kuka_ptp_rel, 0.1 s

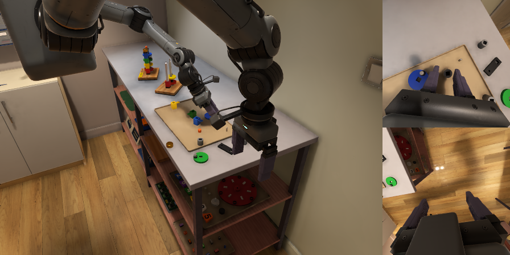R joints -14 124 -18 115 -46 17 120, 346 -524 259, 0 0 -100, 0 -100 0, 94. L joints 69 18 -106 85 -33 -33 -71, 539 -26 68, 46 -30 -84, -54 -84 1, 36. Torso joints 728. Base. Camera 26 -896 686, 34 75 -57, 90 -43 -3

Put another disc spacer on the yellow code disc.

L: PTP_REL {A1 -0.11, A2 -0.34, A3 -0.02, A4 -0.49, A5 0.10, A6 0.09, A7 -0.10}
